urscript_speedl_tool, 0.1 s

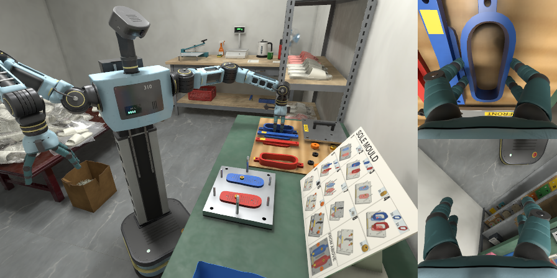R -499 406 569, 0 100 0, 84 0 55, 112, tips 19 -66 131, 19 66 131, -19 66 131, -19 -66 131. L 380 564 1156, 0 100 0, 30 0 96, 70, tips 18 42 131, 19 -43 132, -19 -41 131, -19 40 131. Base. Camera 603, -1 48 88, 100 3 0

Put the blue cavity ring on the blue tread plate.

speedl(in_tool([0.000, 0.000, 0.000, 0.00, 0.00, 0.00]), a=5) # right
rq_move(0) # right
set_thumb([0.000, 0.000, 0.000]) # right
set_index([0.000, 0.000, 0.000]) # right
set_middle([0.000, 0.000, 0.000]) # right
set_ring([0.000, 0.000, 0.000]) # right
speedl(in_tool([-0.002, -0.019, -0.185, 0.01, -0.06, 0.18]), a=5) # left
rq_move(131) # left
set_thumb([0.000, 0.000, 0.000]) # left
set_index([0.000, 0.000, 0.000]) # left
set_middle([0.000, 0.000, 0.000]) # left
set_ring([0.000, 0.000, 0.000]) # left
set_base([0.000, 0.000, 0.00])
